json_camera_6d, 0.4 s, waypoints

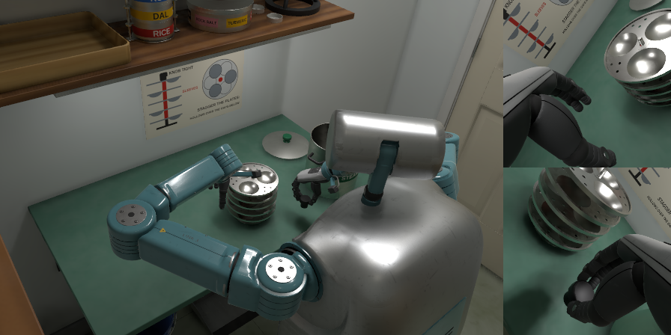R 171 100 1445, -6 78 62, -83 -38 40, 28, tips 15 25 124, 21 67 126, 4 68 125. L -95 76 1268, -6 78 62, 30 60 -74, 70, tips 15 -5 124, 21 -89 126, 4 -89 125. Base. Camera 1042, 6 -78 -62
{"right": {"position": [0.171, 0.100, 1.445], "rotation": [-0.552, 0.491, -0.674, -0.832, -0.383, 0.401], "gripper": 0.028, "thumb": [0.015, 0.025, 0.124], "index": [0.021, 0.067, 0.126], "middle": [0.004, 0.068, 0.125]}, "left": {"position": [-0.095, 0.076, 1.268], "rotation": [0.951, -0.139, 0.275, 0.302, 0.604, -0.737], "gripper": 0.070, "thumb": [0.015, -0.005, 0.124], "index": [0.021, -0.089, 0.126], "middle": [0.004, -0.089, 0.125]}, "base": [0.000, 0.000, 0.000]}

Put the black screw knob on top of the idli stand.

{"right": {"position": [0.133, 0.047, 1.381], "rotation": [-0.550, 0.492, -0.674, -0.833, -0.381, 0.402], "gripper": 0.013, "thumb": [0.017, 0.043, 0.119], "index": [0.020, 0.054, 0.122], "middle": [0.004, 0.064, 0.123]}, "left": {"position": [-0.095, 0.076, 1.268], "rotation": [0.951, -0.139, 0.275, 0.302, 0.604, -0.738], "gripper": 0.070, "thumb": [0.015, -0.004, 0.124], "index": [0.021, -0.090, 0.126], "middle": [0.004, -0.089, 0.125]}, "base": [0.000, 0.000, 0.000]}
